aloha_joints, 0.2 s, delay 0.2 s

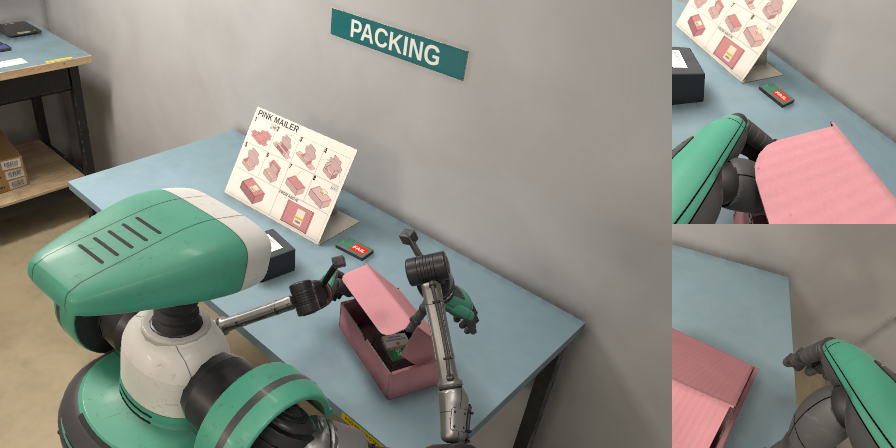R joints 63 38 -35 114 45 -109 71, 518 -163 1080, 0 25 -97, 91 -40 -10, 96, tips 15 -12 123, 21 102 126, 4 106 126, -13 107 122, -27 103 103. L joints 28 18 -37 111 -21 -80 120, 590 100 960, 73 -38 -57, -46 -89 1, 0, tips 16 -44 123, 25 -56 127, 5 -42 119, -10 -43 56, -22 -42 51. Torso joints 267. Base. Camera -340 -645 1911, 63 56 -54, 70 -72 6
[0.494, 0.308, -0.637, 1.945, -0.375, -1.392, 2.092, 0.00, 0.016, -0.044, 0.123, 0.025, -0.056, 0.127, 0.005, -0.042, 0.119, -0.010, -0.043, 0.056, -0.022, -0.042, 0.051, 1.094, 0.660, -0.604, 1.982, 0.778, -1.905, 1.232, 1.00, 0.015, -0.012, 0.123, 0.021, 0.102, 0.126, 0.004, 0.106, 0.126, -0.013, 0.107, 0.122, -0.027, 0.103, 0.103, 0.267, 0.000, 0.000, 0.000]

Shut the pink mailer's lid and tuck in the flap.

[0.494, 0.311, -0.636, 1.947, -0.370, -1.388, 2.088, 0.00, 0.011, -0.066, 0.111, 0.020, -0.037, 0.120, 0.005, -0.041, 0.119, -0.010, -0.044, 0.055, -0.021, -0.041, 0.052, 1.467, 0.475, -0.961, 1.567, 0.966, -1.848, 1.092, 1.00, 0.015, -0.012, 0.123, 0.021, 0.106, 0.124, 0.004, 0.107, 0.126, -0.013, 0.107, 0.121, -0.028, 0.105, 0.102, 0.266, 0.000, 0.000, 0.000]
